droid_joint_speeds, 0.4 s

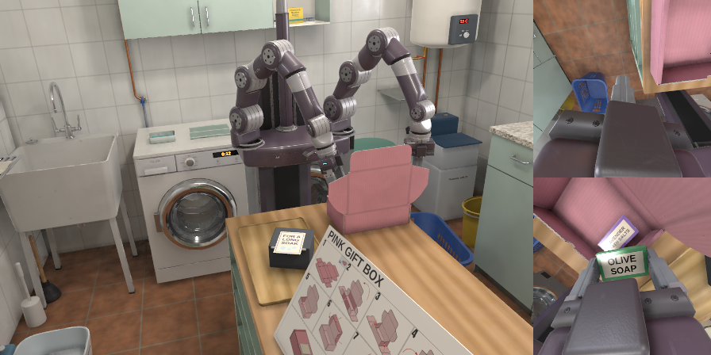R joints -33 14 31 105 28 13 -48, 392 55 129, 20 26 -95, 81 -59 1, 80. L joints 26 28 6 115 -1 32 -46, 385 347 136, -1 0 -100, -35 -94 0, 0. Torso joints 756. Base. Camera 1631 -451 746, -90 19 -39, 23 97 -6

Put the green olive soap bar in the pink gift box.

[-0.36, 0.71, -0.33, -0.92, -0.27, 0.68, -0.32, 0.18, 0.00, -0.01, 0.00, 0.00, 0.00, 0.00, 0.00, 1.00, 0.000, 0.000, 0.000, 0.000]
